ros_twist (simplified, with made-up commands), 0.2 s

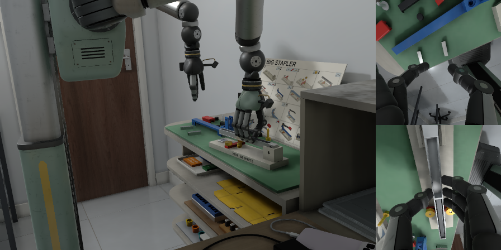R 496 -80 860, -6 -2 -100, -96 -28 6, 12, tips 0 -16 144, 23 13 146, 0 13 146, -23 14 146. L 424 274 942, 1 -1 -100, -38 -93 0, 32, tips 0 26 144, 23 -103 129, 0 -24 146, -23 -102 129. Base. Camera 30 -1125 1203, 24 94 -25, 96 -26 -6

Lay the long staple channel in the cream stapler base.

right_twist: {linear: {x: -0.002, y: -0.001, z: -0.019}, angular: {x: 0.00, y: 0.00, z: 0.00}}
right_gripper: {position: 0.000}
right_thumb: {thumb_x: 0.000, thumb_y: 0.000, thumb_z: 0.000}
right_index: {index_x: 0.000, index_y: 0.000, index_z: 0.000}
right_middle: {middle_x: 0.000, middle_y: 0.000, middle_z: 0.000}
right_ring: {ring_x: 0.000, ring_y: 0.000, ring_z: 0.000}
left_twist: {linear: {x: 0.000, y: 0.000, z: 0.000}, angular: {x: 0.00, y: 0.00, z: 0.00}}
left_gripper: {position: 0.032}
left_thumb: {thumb_x: 0.000, thumb_y: 0.000, thumb_z: 0.000}
left_index: {index_x: 0.000, index_y: 0.000, index_z: 0.000}
left_middle: {middle_x: 0.000, middle_y: 0.000, middle_z: 0.000}
left_ring: {ring_x: 0.000, ring_y: 0.000, ring_z: 0.000}
cmd_vel: {linear: {x: 0.000, y: 0.000}, angular: {z: 0.00}}
